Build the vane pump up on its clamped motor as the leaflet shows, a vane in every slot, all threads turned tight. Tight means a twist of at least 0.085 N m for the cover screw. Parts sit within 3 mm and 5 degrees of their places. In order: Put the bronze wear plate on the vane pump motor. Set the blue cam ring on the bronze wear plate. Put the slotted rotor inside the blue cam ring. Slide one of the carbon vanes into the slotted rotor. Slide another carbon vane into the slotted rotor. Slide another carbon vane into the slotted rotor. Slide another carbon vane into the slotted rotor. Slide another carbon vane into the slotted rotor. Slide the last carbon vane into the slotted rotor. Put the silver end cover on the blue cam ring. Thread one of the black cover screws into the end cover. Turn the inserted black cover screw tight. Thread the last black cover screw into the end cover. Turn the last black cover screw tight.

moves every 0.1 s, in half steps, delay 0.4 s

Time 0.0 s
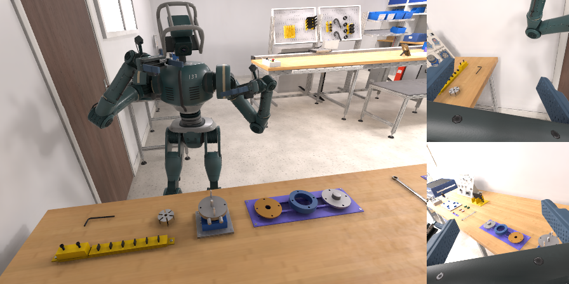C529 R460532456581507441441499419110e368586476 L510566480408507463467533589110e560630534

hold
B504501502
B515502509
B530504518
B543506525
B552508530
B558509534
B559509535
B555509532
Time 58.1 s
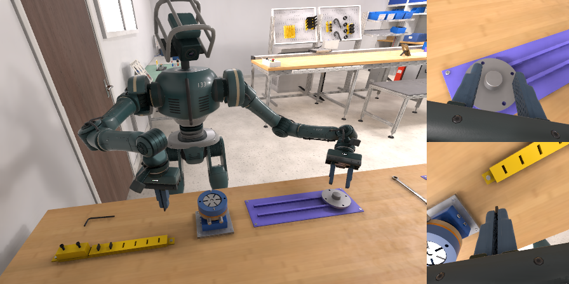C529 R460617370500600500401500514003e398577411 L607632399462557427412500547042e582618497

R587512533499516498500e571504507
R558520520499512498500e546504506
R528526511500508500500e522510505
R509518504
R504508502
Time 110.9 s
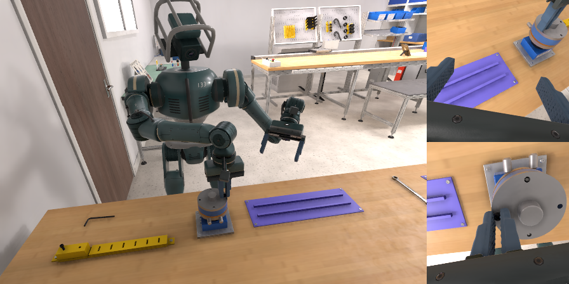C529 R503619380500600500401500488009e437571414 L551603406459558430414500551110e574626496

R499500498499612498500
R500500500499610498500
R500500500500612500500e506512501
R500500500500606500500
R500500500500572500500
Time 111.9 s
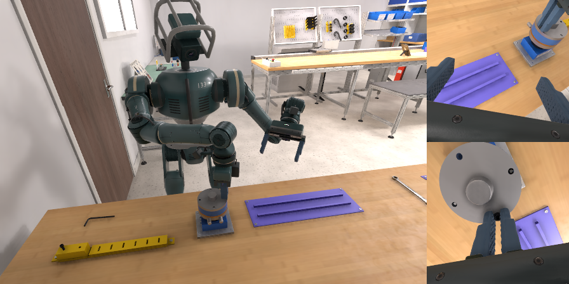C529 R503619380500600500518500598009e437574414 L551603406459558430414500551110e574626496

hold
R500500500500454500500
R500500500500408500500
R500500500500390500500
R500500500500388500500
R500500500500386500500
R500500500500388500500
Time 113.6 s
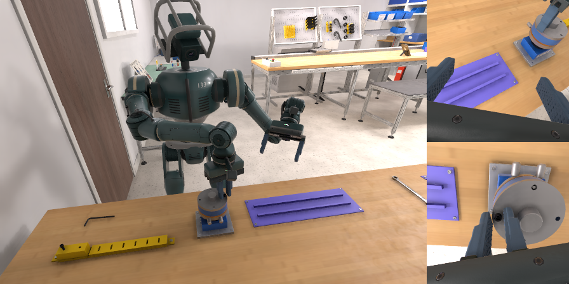C529 R503619380500600500414500449017e436571414 L551603406459558430414500551110e574626496

R500500500500388500500
R500500500500388500500
R500500500500388500500
R500500500500388500500
R500500500500388500500
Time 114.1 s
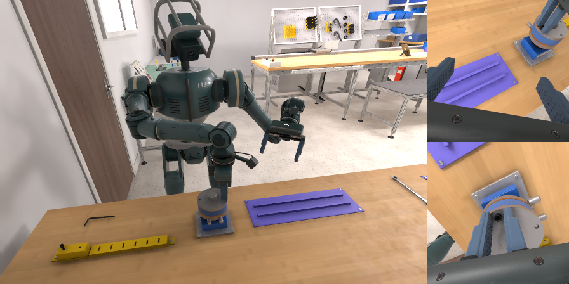C529 R503619380500600500490500400017e436569414 L551603406459558430414500551110e574626496

R500500500498388501500
R500500500498388501500e504506500
R500500500501388502500
R500500500501388502500
R500498500500388500500
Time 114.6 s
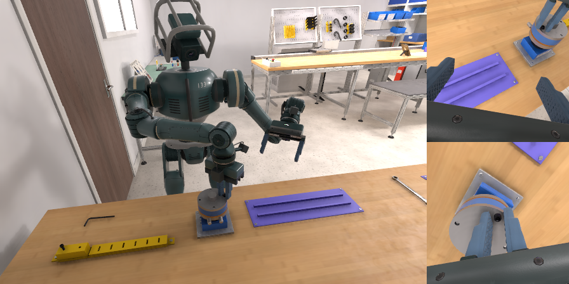C529 R503619380500600500587500450017e436569414 L551603406459558430414500551110e574626496

R500500500500388500500
R500500500500396500500
R500500500500436500500
R500500500500476500500
hold
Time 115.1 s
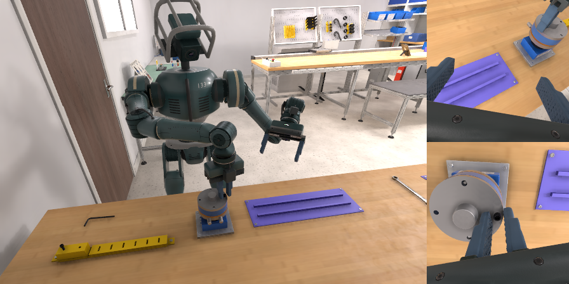C529 R503619380500600500587500550017e436569414 L551603406459558430414500551110e574626496

R500500500500500500483
hold
hold
hold
R500500500500508500500
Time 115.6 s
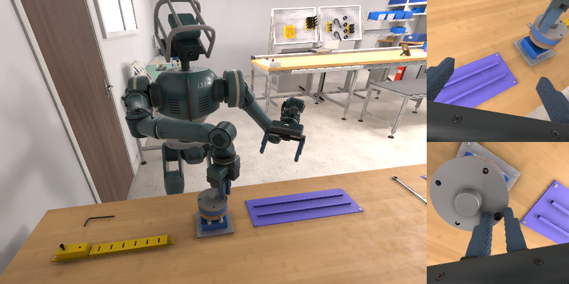C529 R503619380500600500560500580015e436568414 L551603406459558430414500551110e574626496

R500500500500546500500
R500500500500588500500
R500500500500608500500
R500500500500612500500
R500500500500610500500
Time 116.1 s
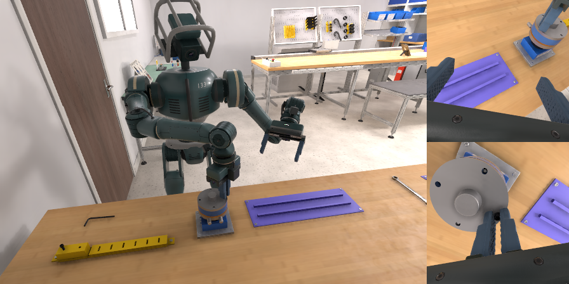C529 R503619380500600500565500576008e436568414 L551603406459558430414500551110e574626496

R500500500500610500500
R500500500500610500500
R501500502500610500500
R501500502500612500500
R503500501500610500500
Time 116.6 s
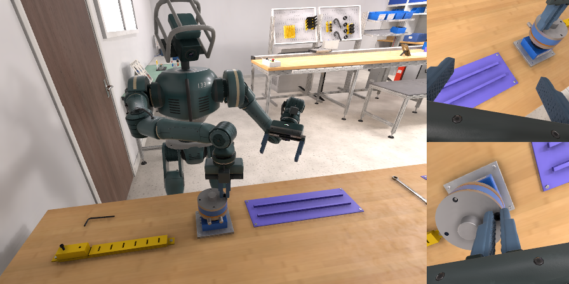C529 R503619380500600500599500487008e436569414 L551603406459558430414500551110e574626496

R502500499499610498500e500508500
R502500499499610498500
R502500499499610498500
R502500499499610498500
R502500499499612498500
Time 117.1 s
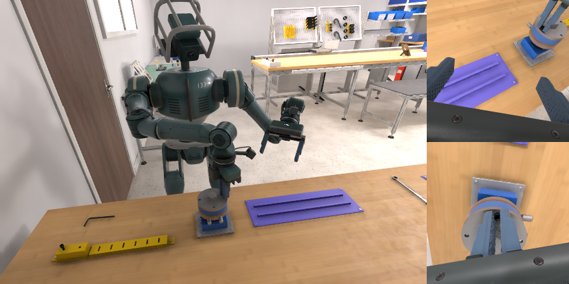C529 R503619380499600500540500408008e436569414 L551603406459558430414501551110e574626496

R502500499500612500500
R502500499500610500500
R502500499499610498500
R502500499499612498500
R502500499500612500500
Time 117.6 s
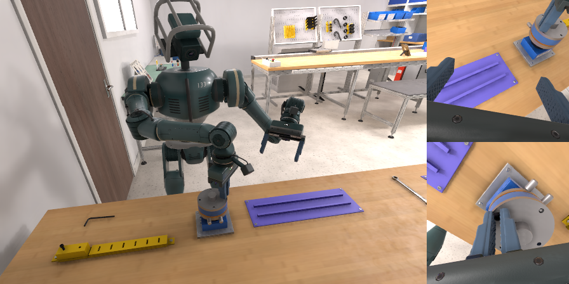C529 R503619380500600500441500419008e436570414 L551603406459558430414500551110e574626496

R502502499500612500500
R502502499500612500500e499512503
R502502499500610500500
R502500499500610500500
R500502500500612500500
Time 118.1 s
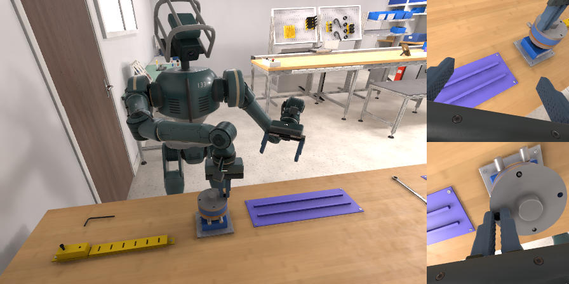C529 R503619380500600500400500508008e437571414 L551603406459558430414500551110e574626496

R500502500500612500500
R500502500500612500500
R500502500500606500500
R500502500500572500500
R500502500500534500510
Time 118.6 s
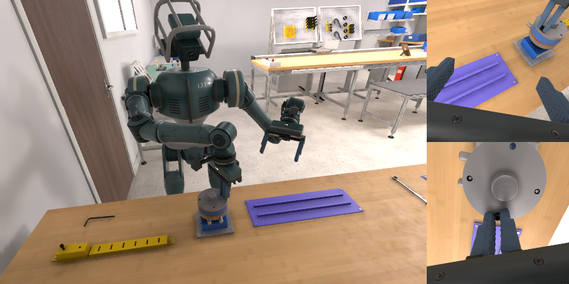C529 R503619380500600500456500590008e437573414 L551603406459558430414500551110e574626496

R500502500500512500509
hold
hold
hold
hold
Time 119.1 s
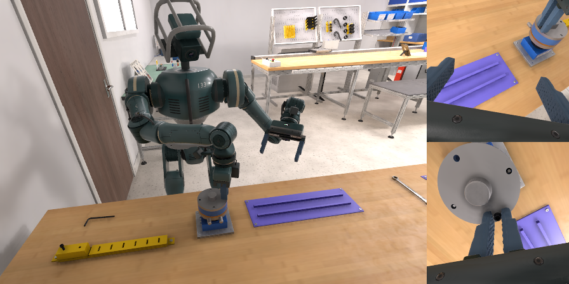C529 R503620380500600500520500598016e437574414 L551603406459558430414500551110e574626496

R500498500500452500500
R500498500500406500500
R499500498500390500500
R500500500500388500500
R500500500500388500500
R500500500500388500500
R500500500500388500500
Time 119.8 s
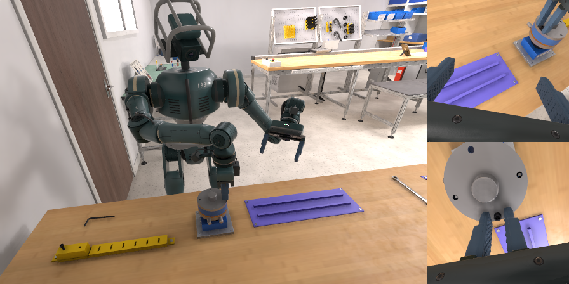C529 R504619380500600500487500599017e437573414 L551603406459558430414500551110e574626496

R500500500500386500500
R500500500500388500500
R500500500500388500500
R500500500500388500500
R500500500500388500500
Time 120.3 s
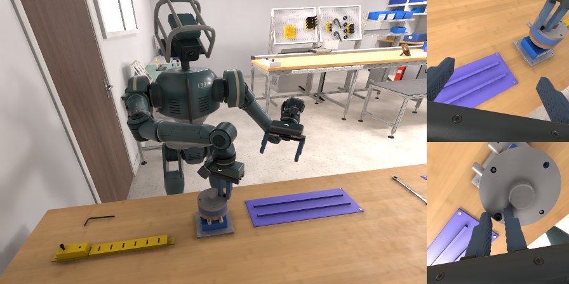C529 R503619380500600500408500538017e437571414 L551603406459558430414500551110e574626496

R500500500500390500500
R500498500500388500500
R500498500500386500500
R500500500500386500500e500504500
R500500500500388500500
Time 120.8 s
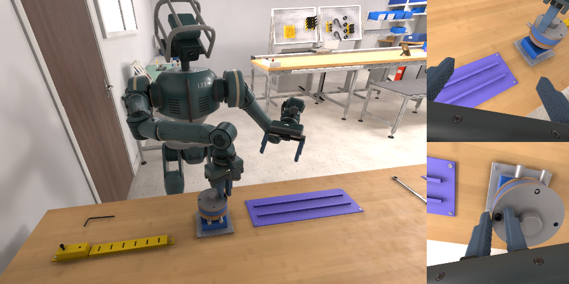C529 R503619380500600500420500440017e437570414 L551603406459558430414500551110e574626496

R500500500500388500500
R499500498500388500500
R500500500500388500500
R500500500500388500500
R500500500500388500500
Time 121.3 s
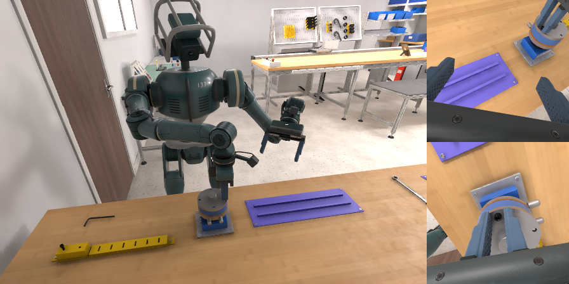C529 R503619380500600500511500401017e436570414 L551603406459558430414500551110e574626496

R499500498501388502500
R500500500501388502500
R501500502500388500500
R500500500500388500500
R499500498500390500500
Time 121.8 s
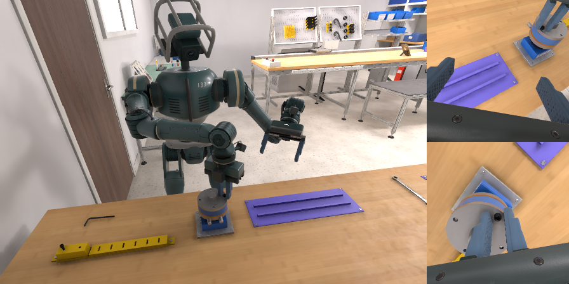C529 R503619380500600500592500460017e436569414 L551603406459558430414500551110e574626496

R500500500500394500500
R500500500500434500500
R500500500500476500500
R500500500500496500500
R500500500500500500483
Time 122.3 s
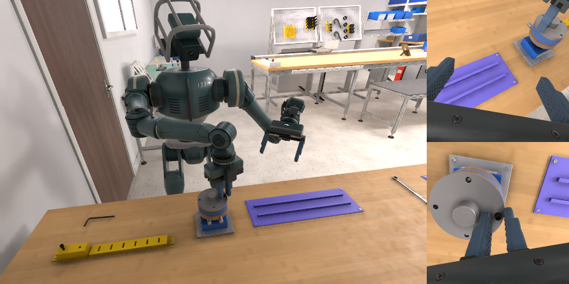C529 R503619380500600500581500558017e436568414 L551603406459558430414500551110e574626496

R500500500
hold
hold
R500500500500508500500
R500500500500546500500
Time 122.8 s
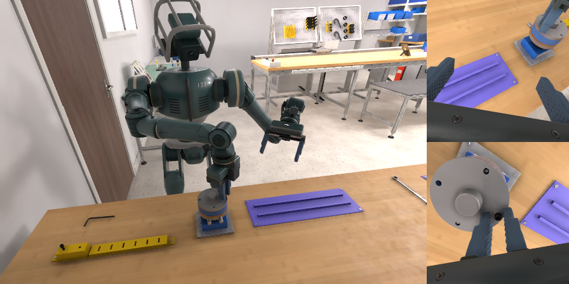C529 R503619380500600500560500580012e436568414 L551603406459558430414500551110e574626496

R500500500500586500500
R500500500500606500500
R500500500500610500500e504506500
R500500500500610500500
R500500500500610500500
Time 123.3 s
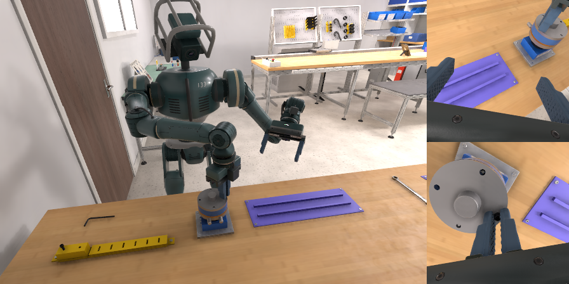C529 R503619380500600500571500570009e436568414 L551603406459558430414500551110e574626496

R500500500500612500500
R500500500500610500500
R500500500500610500500
R500500500500612500500
R502500499500612500500
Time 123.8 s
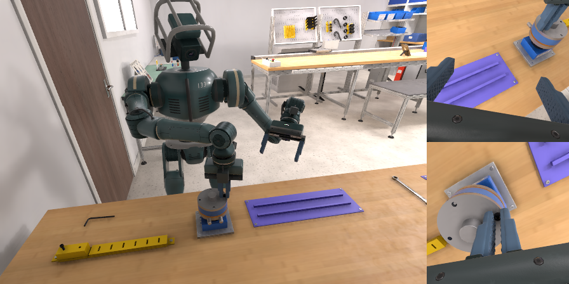C529 R503619380500600500597500477009e436569414 L551603406459558430414500551110e574626496

R502500499500610500500
R502500499499610498500e502510499
R502500499499612498500
R502500499500610500500
R502500499500610500500
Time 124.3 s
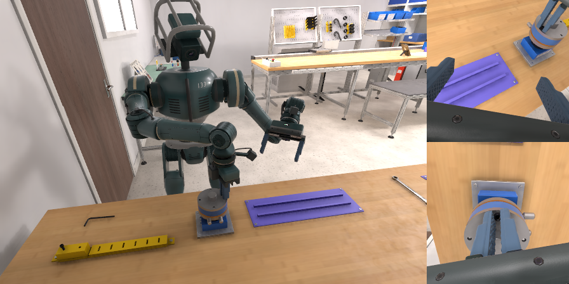C529 R503619380500600500530500405009e436569414 L551603406459558430414501551110e574626496

R502500499500612500500
R502500499497612499500
R502500499497610499500
R502500499500612500500
R502500499500612500500
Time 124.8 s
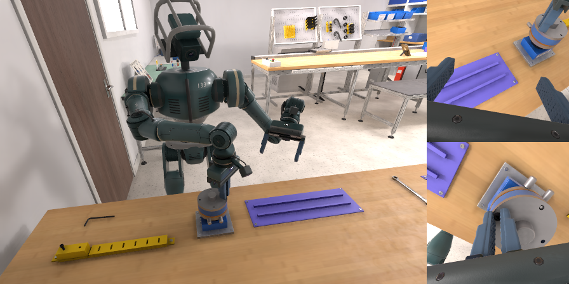C529 R503619380500600501434500425009e437571414 L551603406459558430414500551110e574626496

R502500499500610500500
R500500500499612498500
R500500500499610498500
R500500500500610500500
R500500500500610500500
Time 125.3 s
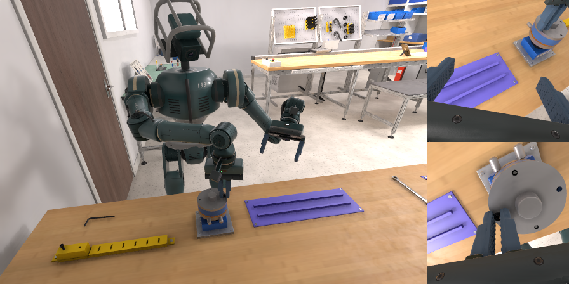C529 R503619380500600500402500518009e437571414 L551603406459558430414501551110e574626496

R500500500500612500500e506510501
R500500500500604500500
R500500500500572500500
R500500500500534500510
R500500500500512500508
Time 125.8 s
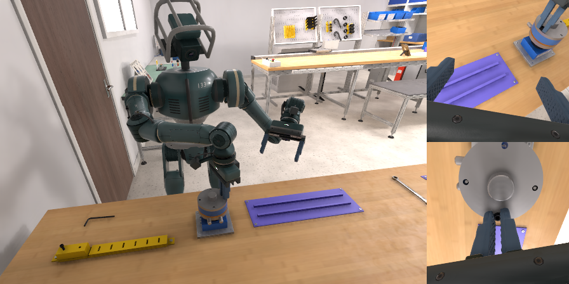C529 R503619380500600500465500594009e436572414 L551603406459558430414500551110e574626496

hold
hold
hold
hold
R500500500500454500500
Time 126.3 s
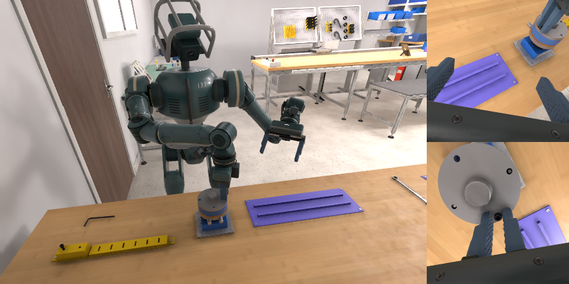C529 R503619380500600500520500598017e437574414 L551603406459558430414500551110e574626496

R500500500500410500500
R500500500500392500500
R500500500500392500500
R500500500500390500500
R499498498500390500500
R500498500500392500500
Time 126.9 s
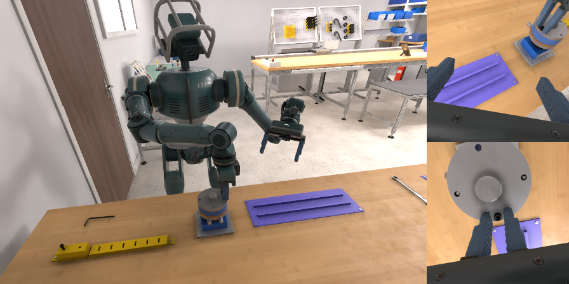C529 R503620380500600500478500598017e437573414 L551603406459558430414500551110e574626496

R500500500500392500500
R500500500500390500500
R499498498500390500500
R500498500500390500500
R500500500500390500500
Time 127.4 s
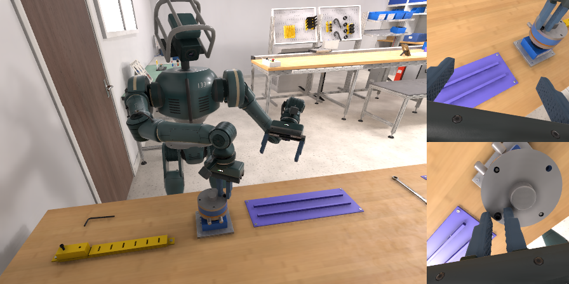C529 R503619380500600500406500533017e436572414 L551603406459558430414500551110e574626496

R500500500500392500500
R500500500500390500500
R500500500500392500500
R502498499500392500500
R502498499500392500500
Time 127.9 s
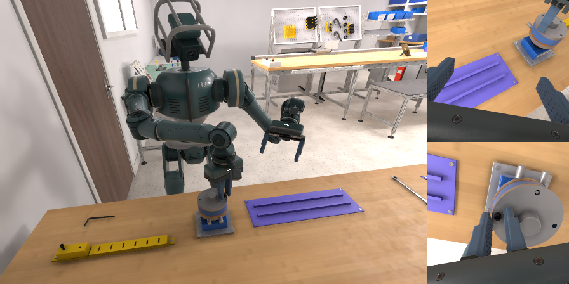C529 R503619380500600500422500437017e436570414 L551603406459558430414500551110e574626496

R500500500500390500500
R500500500500392500500e498508501
R500500500500390500500
R501500502500392500500
R500498500500400500500
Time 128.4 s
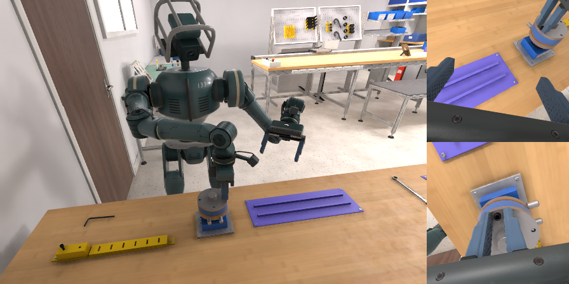C529 R504619380500600500512500401017e437569414 L551603406459558430414500551110e574626496

R500500500500436500500
R500500500500476500500
R500500500
R500500500500500500483
hold
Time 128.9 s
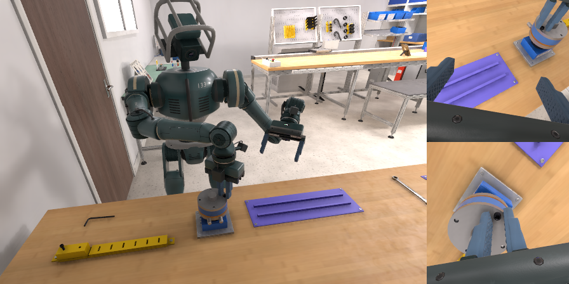C529 R504619380500600500588500452017e436569414 L551603406459558430414500551110e574626496

hold
hold
R500500500500508500500
R500500500500544500500
R500500500500584500500
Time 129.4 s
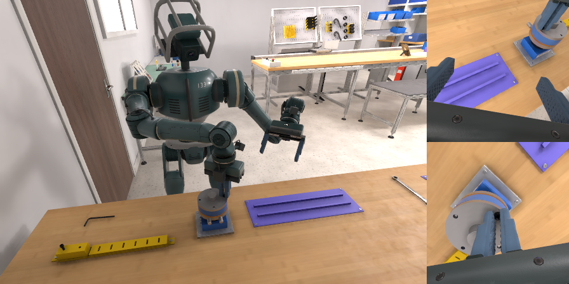C529 R503619380500600500590500456008e436569414 L551603406459558430414501551110e574626496

R500500500500604500500
R500500500500608500500
R500500500500608500500
R500502500500608500500
R500502500500606500500
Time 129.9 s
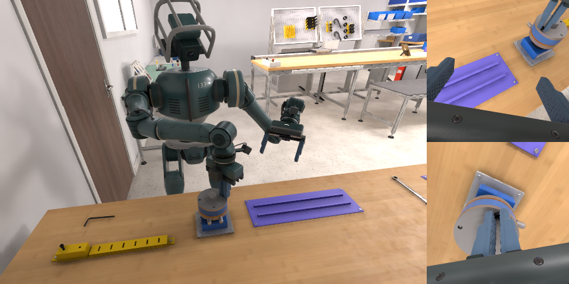C529 R503619380500600500564500423008e436569414 L551603406459558430414500551110e574626496

R500502500500608500500
R500502500500608500500
R500502500500608500500
R500502500500606500500
R500502500500608500500
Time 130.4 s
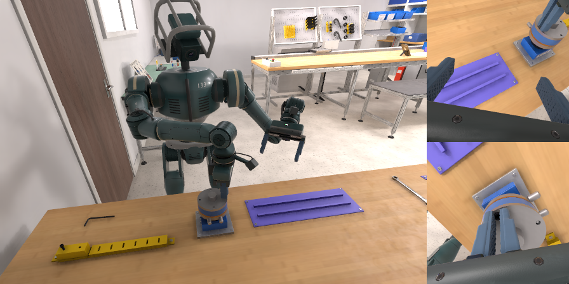C529 R503619380500600500470500404008e436570414 L551603406459558430414500551110e574626496

R500502500500608500500
R500502500500606500500
R500502500500608500500e503512501
R500502500500608500500
R500502500500610500500
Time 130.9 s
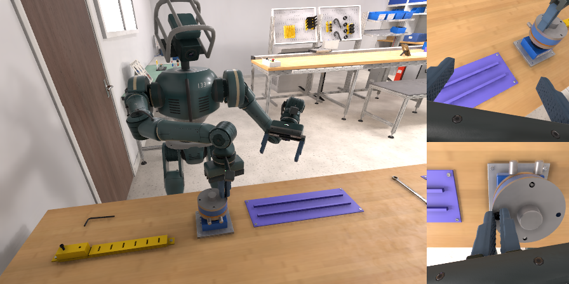C529 R503619380500600500404500474008e437570414 L551603406459558430414500551110e574626496

R500502500500608500500
R500502500500608500500
R500502500500608500500
R500502500500608500500
R500502500500604500500
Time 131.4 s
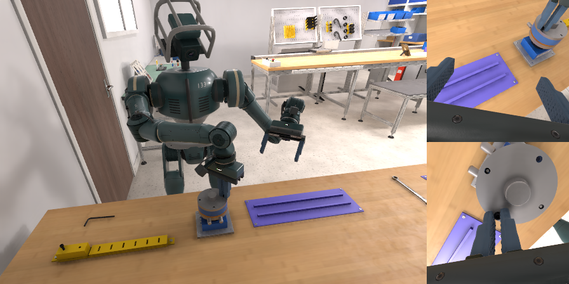C529 R503619380500600500425500566009e437572414 L551603406459558430414500551110e574626496

R500502500500570500500
R502502499500534500500
R502502499500512500500
hold
hold
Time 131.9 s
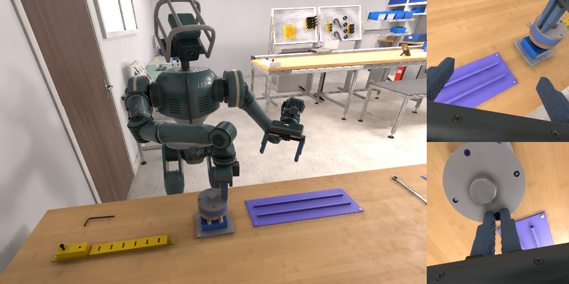C529 R503619380500600500511500599009e437573414 L551603406459558430414500551110e574626496

R500502500500498500510
R500502500500498500509
hold
hold
hold
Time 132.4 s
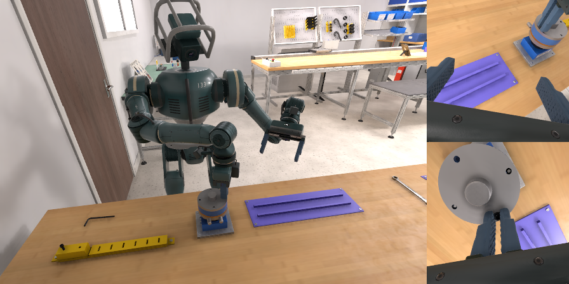C529 R503619380500600500520500598008e437573414 L551603406459558430414500551110e574626496

hold
R502498499499460498500
R502496499500420500500
R500494500500404500500
R501494502500402500500
R498496501500402500500
R500496500500402500500
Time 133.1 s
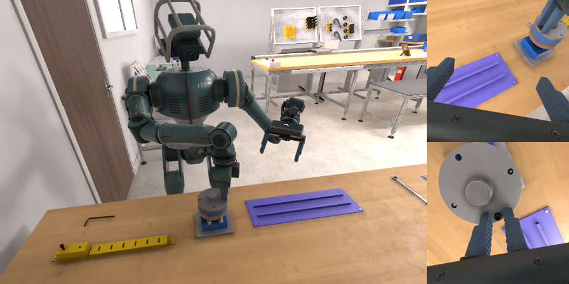C529 R503619380500600500508500600017e437573414 L551603406459558430414500551110e574626496

R500496500500404500500
R500496500500404500500
R500496500500404500500
R499492498500408500500
R492480498500436500500
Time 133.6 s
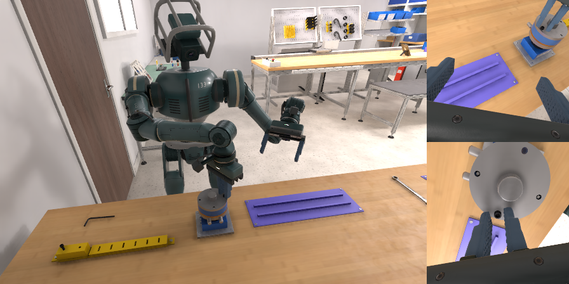C529 R503618380500600500427500568017e437571414 L551603406459558430414500551110e574626496

R480466494500464500503
R452462488500474500500
R424466482500470500500
R405476477500466500500e410502481
R398486477500462500500
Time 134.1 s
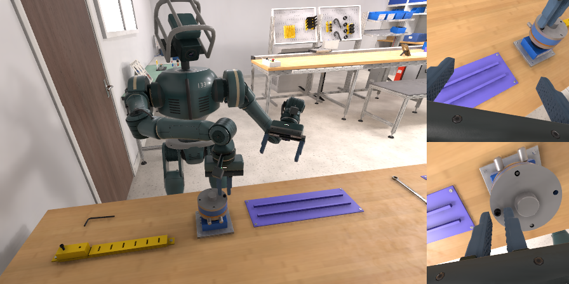C529 R503616380500600500400500495017e436569414 L551603406459558430414500551110e574626496

R396496478500462500500
R395502476501462502500
R395506476501462502500
R395510476501462502500
R398512477500462500500
